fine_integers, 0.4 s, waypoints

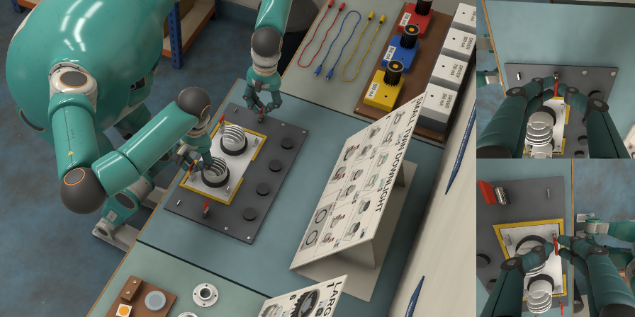R 400 -201 62, -7 -1 -100, -100 2 7, 5, tips 0 -11 144, 12 11 146, -12 11 146. L 476 48 56, 0 0 -100, 100 0 0, 2, tips 0 11 146, 12 -8 147, -12 -9 147. Base. Camera 878 -997 1347, -24 54 -81, 90 43 2
40034,-20122,6199,21575,-22095,-670,524,0,-1131,14429,1152,1075,14647,-1151,1133,14641,47607,4777,5561,-22218,-22160,13,234,0,1085,14556,1152,-820,14711,-1151,-898,14694,0,0,0

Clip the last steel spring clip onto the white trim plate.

40312,-20374,8065,21570,-22090,-673,1169,0,-1388,14487,1151,1403,14648,-1151,1383,14643,47608,4777,5777,-22218,-22160,14,0,0,-1557,12942,1151,1260,13539,-1151,1143,13613,-14,11,1
